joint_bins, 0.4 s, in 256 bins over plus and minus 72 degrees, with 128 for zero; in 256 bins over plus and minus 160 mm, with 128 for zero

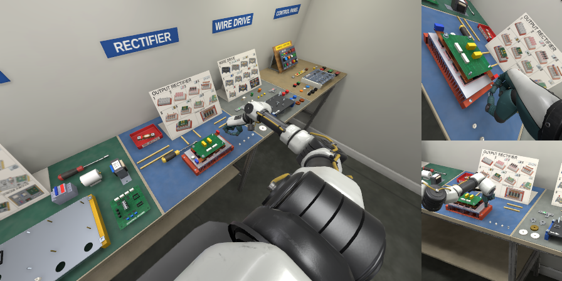R joints 2 61 82 88 -56 -45, 436 -522 90, 8 3 -100, 87 48 8, 1, tips 17 34 106, 18 56 109, 6 45 63, -10 43 56, -22 42 51. Torso joints 447. Base. Head -40 48. Camera 52 -58 698, 51 -43 -74, -64 -77 0

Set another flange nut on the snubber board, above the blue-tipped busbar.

124 130 145 132 121 125 0 128 128 128 128 128 128 128 128 128 128 128 128 128 128 128 128 128 128 128 128 128
